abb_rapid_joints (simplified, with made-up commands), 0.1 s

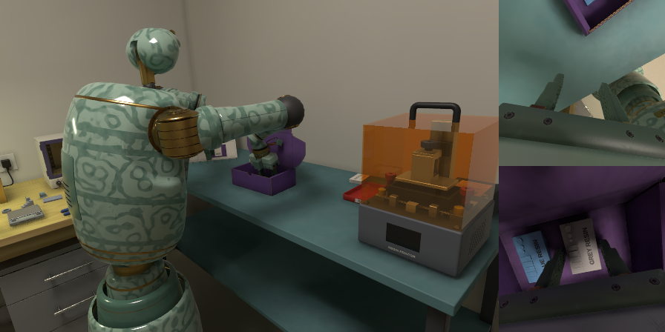R joints 109 9 -112 91 -124 78 -123, 556 5 21, 27 3 -96, 15 -99 1, 56. L joints 121 53 -100 141 120 -95 77, 391 171 134, 12 -8 -99, -63 -78 -1, 56. Torso joints 194. Base. Camera -166 -934 435, 53 80 -28, 82 -57 -7
T_ROB_R: MoveAbsJ [109.5,8.8,-111.5,90.9,-124.4,77.6,-123.4], v10, fine, tool0;
T_ROB_R: g_MoveTo 56.1;
T_ROB_L: MoveAbsJ [121.1,52.7,-99.7,140.6,120.3,-95.3,77.2], v10, fine, tool0;
T_ROB_L: g_MoveTo 56.1;
Set_torso [193.9];
Set_base [0.0,0.0,0.0];

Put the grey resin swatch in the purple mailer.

T_ROB_R: MoveAbsJ [112.4,9.4,-110.4,92.4,-122.5,79.4,-124.4], v200, fine, tool0;
Set_base [0.0,0.1,0.0];
